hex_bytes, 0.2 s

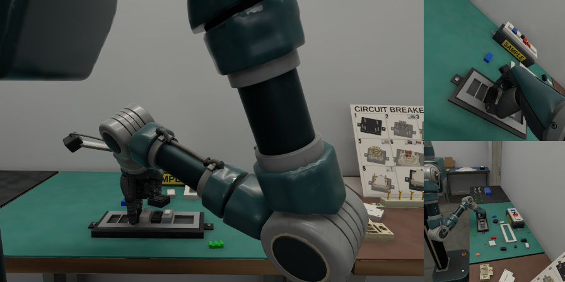R -156 275 589, -1 100 1, -3 -1 100, 22, tips 15 21 124, 15 70 125, 7 45 63, -10 42 56, -22 42 51. Base. Camera 309, 0 19 98, 100 -2 0

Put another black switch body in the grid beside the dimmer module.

7FF8047DE800800800C147F97448237EA8AE826800800800800800800800800800800800800
